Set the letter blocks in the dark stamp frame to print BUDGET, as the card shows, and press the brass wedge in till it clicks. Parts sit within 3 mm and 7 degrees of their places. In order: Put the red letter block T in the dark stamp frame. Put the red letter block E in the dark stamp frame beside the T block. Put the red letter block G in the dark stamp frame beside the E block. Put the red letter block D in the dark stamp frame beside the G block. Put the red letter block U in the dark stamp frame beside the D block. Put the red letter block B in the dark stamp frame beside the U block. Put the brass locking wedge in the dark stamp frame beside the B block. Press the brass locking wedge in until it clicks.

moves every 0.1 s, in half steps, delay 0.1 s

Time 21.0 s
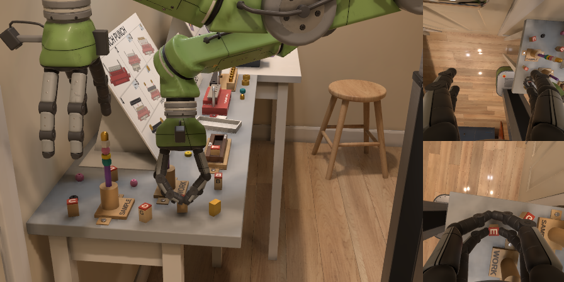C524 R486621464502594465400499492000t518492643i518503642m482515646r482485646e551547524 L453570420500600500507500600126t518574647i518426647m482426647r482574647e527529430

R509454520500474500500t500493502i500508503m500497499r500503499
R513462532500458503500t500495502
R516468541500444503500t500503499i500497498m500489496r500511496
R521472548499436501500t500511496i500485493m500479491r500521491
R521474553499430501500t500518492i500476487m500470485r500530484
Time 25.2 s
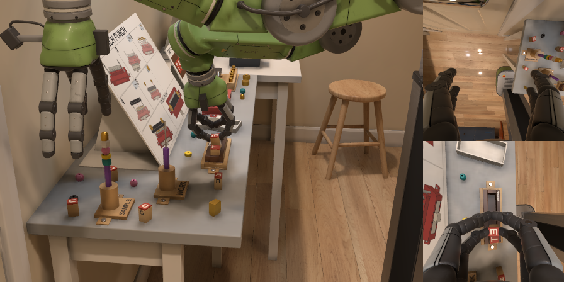C524 R501617528518593533598485490000t518492642i518502640m482515645r482486646e563558532 L453570420500600500507500600126t518574647i518426647m482426647r482574647e527529430

R499504499t500507496i500490495m500474488r500526487
R497502500500500503500t500500499i500499500m500483494r500517493
R503504500502500507500t500493502i500508504m500493498r500507498
R508508500502500513500t500491503i500513505m500497499r500503499
R510510498502500518500i500511504
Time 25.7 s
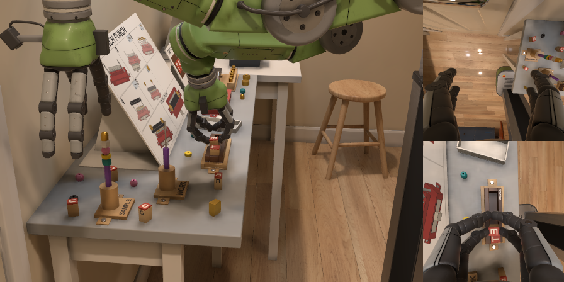C524 R500618528514593534599489490002t518488643i518506642m482516646r482485646e565559533 L453570420500600500507500600126t518574647i518426647m482426647r482574647e527529430

R511512497502500521500t500506498i500492496m500482493r500518493
R508510497502498516500t500521490i500472484m500467482r500533482
R504506496500498508500t500530482i500461471m500455469r500544468
Rt500521487i500473480m500458471r500542471
R501500499t500514492i500481488m500464479r500536479
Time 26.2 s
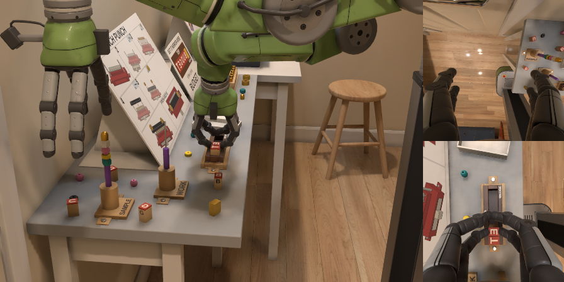C524 R502621527502594535600501490000t518492641i518502639m482515645r482486645e571560535 L453569420500600500507500600126t518574647i518426647m482426647r482574647e526529430

Rt500508496i500490494m500472486r500527486
Rt500501499i500499500m500481492r500519492
Rt500494502i500508504m500491497r500509497
Rt500490503i500513505m500497499r500503499
Ri500512505
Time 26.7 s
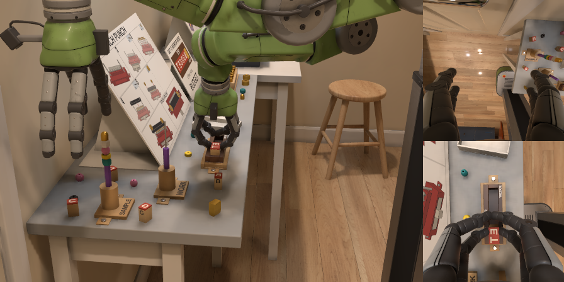C524 R502621527502594535600502490001t518489643i518506642m482516646r482485646e571559535 L453570420500600500507500600126t518574647i518426647m482426647r482574647e526529430

Rt500507497i500491495m500480491r500520491
Rt500522489i500471482m500465480r500535480
Rt500529483i500462472m500456470r500544469
Rt500521487i500473479r500544469
Rt500514492i500480488m500463478r500538477
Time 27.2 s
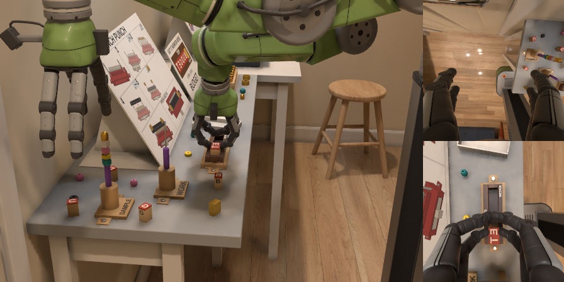C524 R502621527502594535600501490000t518492641i518502639m482515645r482485646e571560535 L453570420500600500507500600126t518574647i518426647m482426647r482574647e526529430

Rt500508496i500489494m500471485r500530484
Rt500501499i500497499m500479491r500521490
Rt500495502i500506503m500489496r500512496
Rt500489504i500514506m500497499r500503499
Rm500497499
Rt500506497i500492496m500480491r500520491
Rt500524488i500470481m500464479r500537478
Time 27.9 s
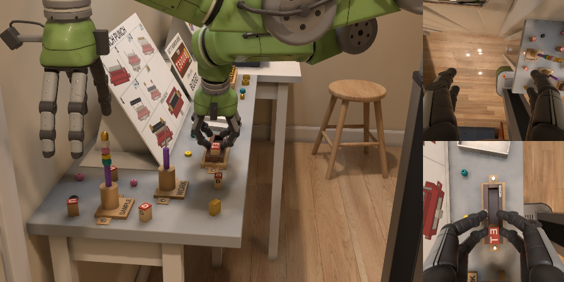C524 R502621527502594535600501490013t518484644i518512644m482516646r482484646e571559535 L453570420500600500507500600126t518574647i518426647m482426647r482574647e526529430

Rt500530482i500461471m500456469r500545468
Rt500521488i500473480r500544469
Rt500514491i500480487m500463477r500538476
Rt500508496i500488494m500470485r500530484
Rt500501499i500497499m500479491r500522490
Rt500495502i500506503m500488496r500512495
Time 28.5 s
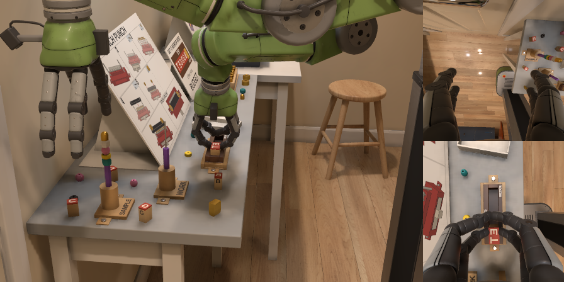C524 R502621527502594535600501490000t518491641i518503639m482515645r482486646e571559535 L453570420500600500507500600126t518574647i518426647m482426647r482574647e526529430

Rt500489504i500514506m500497499r500503499
Rm500497499
Rt500506497i500493496m500480491r500521491
Rt500517492i500478488m500471485r500529485
Rt500510496i500487494m500480491r500520491
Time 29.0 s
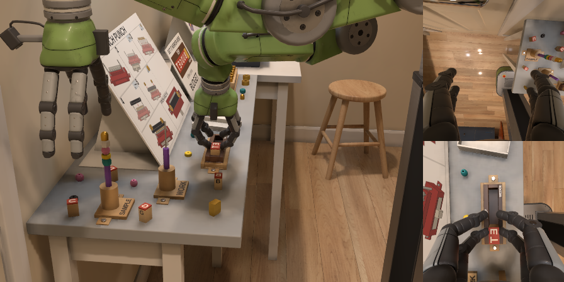C524 R502621527502594535600501490000t518491641i518504640m482516645r482485646e571559535 L453570420500600500507500600126t518574647i518426647m482426647r482574647e526529430

Rt500489503i500513504m500498498r500501498
Rt500479506i500527508m500511501r500488501
Rt500480505i500526507m500513501r500486501
Rm500513501r500487501
Rt500497501i500506501m500506501r500494501
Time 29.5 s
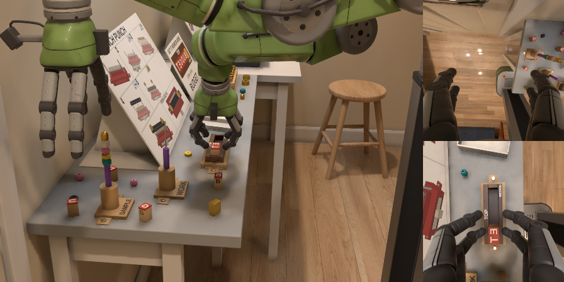C524 R502621527502594535600501490042t518471646i518528647m482527646r482473646e571560535 L453570420500600500507500600126t518574647i518426647m482426647r482574647e526529430

Ri500501500r500499500
Rt500501500m500499500
Rm500499500
R503496500
R503482500i500499500
R503470497500504500500t500501500
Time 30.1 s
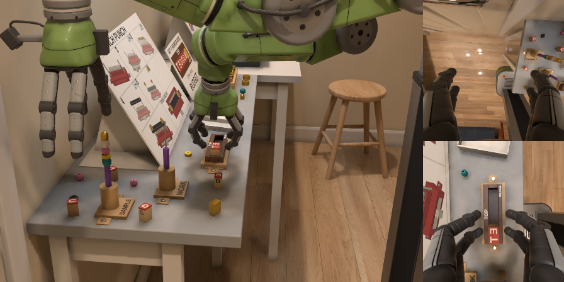C524 R502619527502594535600502491042t518471647i518529647m482528647r482472647e572559535 L453570420500600500507500600126t518574647i518426647m482426647r482574647e526529430

R504472484500512500500
R506482470499520501500
R510492455497530500500
R513496440494540500500
R514498428493550502500
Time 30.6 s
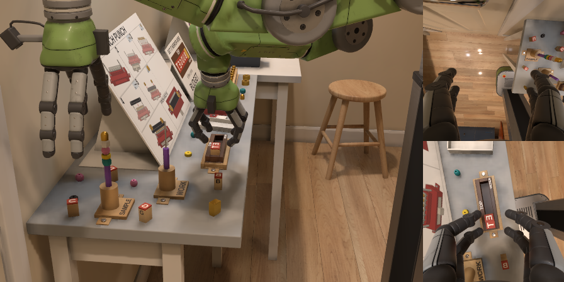C524 R504615517509594532595502468041t518472647i518528647m482528647r482472647e567558533 L453570420500600500507500600126t518574647i518426647m482426647r482574647e526529430

R517502419493556502500
R517502413493560502500
R512502412493562502500
R501502415493562504500
R488502417493564504500
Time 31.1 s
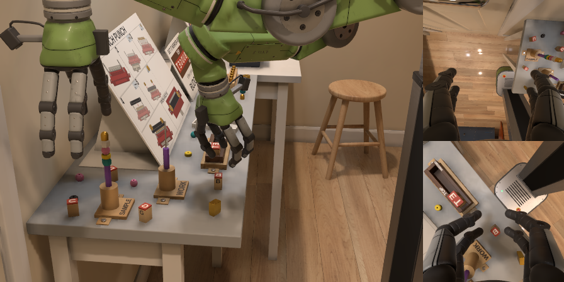C524 R507616493520596519563502423040t518472647i518528647m482528647r482472647e558554526 L453570420500600500507500600126t518574647i518426647m482426647r482574647e527529430

R476502424494566506500
R466502429494566506500
R452502434494564506500
R441502440496562507500
R431502448497562509500
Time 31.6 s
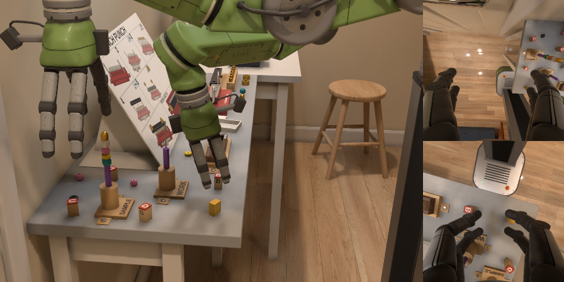C524 R496617473522598503508501400040t518472647i518528647m482528647r482472647e545550517 L453570420500600500507500600126t518574647i518426647m482426647r482574647e527529430

R426502453499560510500
R427502458499558510500e450488471 Le497498500
R431502462497552509500
R441502469499544507500
R451502476500536506500
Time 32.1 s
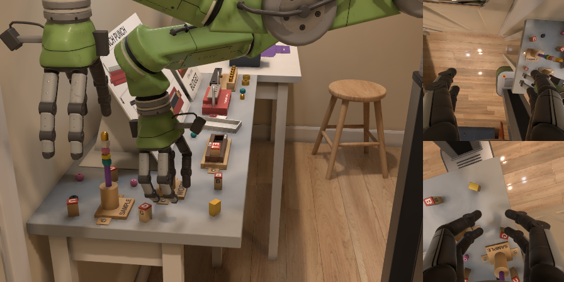C524 R477618461515599494459501409040t518472647i518528647m482528647r482472647e531545508 L453570420500600500507500600126t518574647i518426647m482426647r482574647e527529430

R469508484500524506500
R481512493499514504500
R493508499
hold
hold
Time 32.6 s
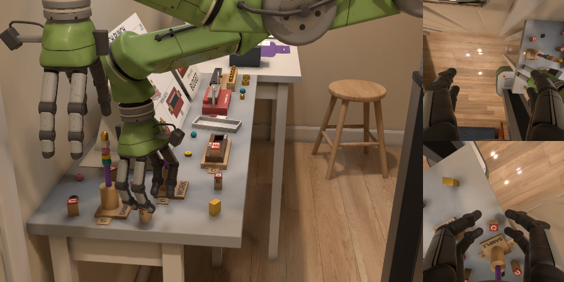C524 R472620458513599492448500415040t518472647i518528647m482528647r482472647e527543506 L453570420500600500507500600126t518574647i518426647m482426647r482574647e527529430

hold
hold
R501506501501502501500t500503500i500497500m500497500r500503500
R500516500t500504499i500494499m500495499r500505499
R501518501t500514496i500479494m500480494r500520494
R503516503t500501500i500498500m500499500r500501500
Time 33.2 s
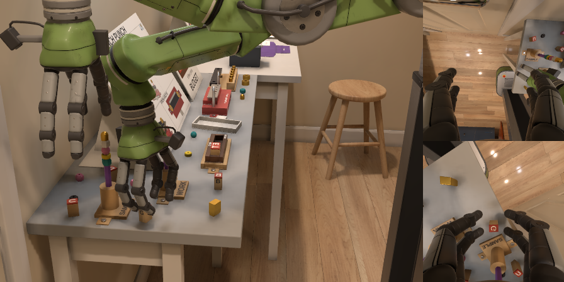C524 R472623458512599493447500415033t518475646i518525646m482525646r482475646e527543505 L453570420500600500507500600126t518574647i518426647m482426647r482574647e527529430

R501510501t500509498i500487496m500487497r500512497
R501506501t500495502i500509503m500508503r500492503
R501502501i500507502
Rt500494502m500509502r500492502
Rm500504501r500496501
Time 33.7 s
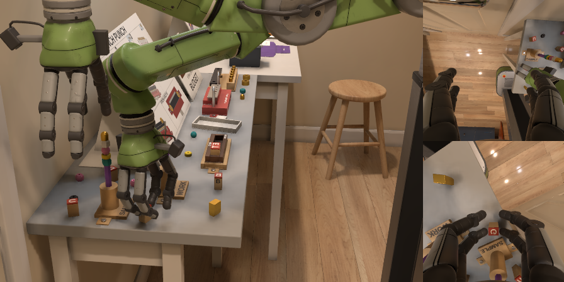C524 R472625458512599493447500415028t518478646i518522646m482522646r482478646e527543505 L453570420500600500507500600126t518574647i518426647m482426647r482574647e527529430

Rr500499500
hold
hold
R503498503
R501498504
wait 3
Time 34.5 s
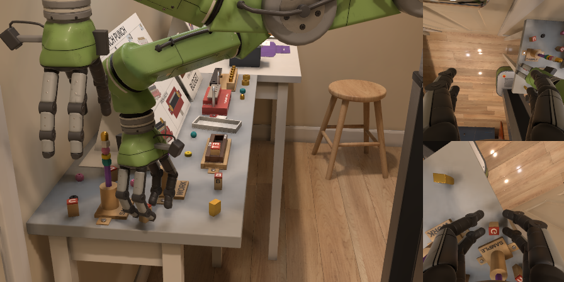C524 R472625459512599493447500415032t518476647i518524647m482525647r482476646e527543505 L453570420500600500507500600126t518574647i518426647m482426647r482574647e527529430

Rt500505500i500495500m500494500r500505500
Rr500510500
Rt500505500i500494500m500494500r500505500
Rt500505500i500494500m500494500r500505500
Rt500503500i500497500m500497500r500501500
Rt500508497i500488496m500488496r500513496
